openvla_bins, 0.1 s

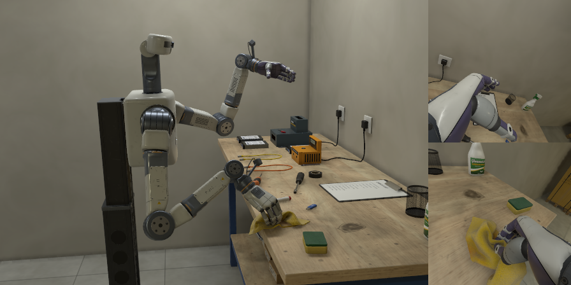R 215 267 1582, 39 83 40, 59 10 -80, 0, tips 16 45 121, 19 61 126, 4 58 125, -12 53 120, -27 55 109. L 292 -293 1958, 25 57 -78, -97 11 -22, 96, tips 15 12 123, 21 -106 124, 4 -106 125, -13 -107 122, -28 -104 102. Base. Camera 1543, -3 -97 -22

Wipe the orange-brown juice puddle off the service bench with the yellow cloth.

136 126 134 128 128 128 0 128 128 128 128 128 128 128 128 128 128 128 128 128 128 128 128 128 128 128 128 128 255 128 128 128 128 128 128 128 128 128 128 128 128 128 128 128 128 128 128
